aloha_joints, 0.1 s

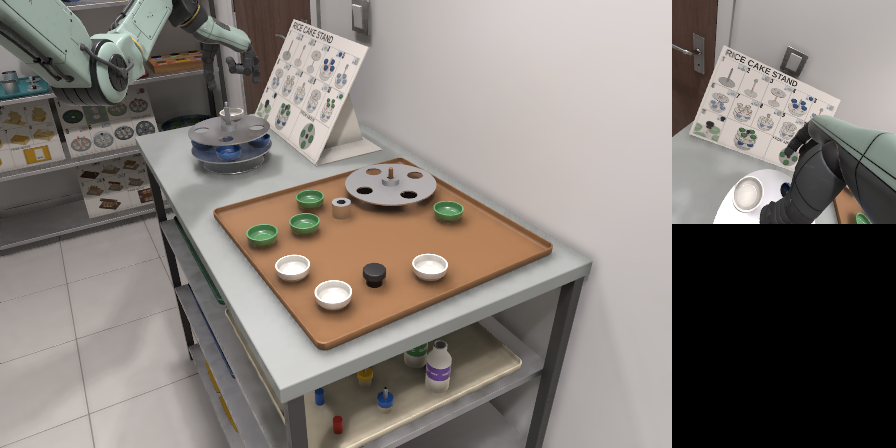R joints -37 40 70 -30 -84 65, 718 370 198, 11 16 -98, 88 -48 2, 56, tips 19 4 149, 19 107 150, 8 52 88, -13 49 77. Torso joints 760. Base. Camera -34 -709 562, 61 61 -51, 69 -72 -3
[-0.648, 0.690, 1.230, -0.529, -1.463, 1.140, 0.49, 0.019, 0.004, 0.149, 0.019, 0.107, 0.150, 0.008, 0.052, 0.088, -0.013, 0.049, 0.077, 0.760, 0.000, 0.000, 0.000]

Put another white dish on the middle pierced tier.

[-0.598, 0.612, 1.385, -0.523, -1.532, 1.111, 0.49, 0.019, 0.004, 0.149, 0.019, 0.107, 0.150, 0.008, 0.052, 0.089, -0.013, 0.049, 0.079, 0.760, 0.000, 0.000, 0.000]
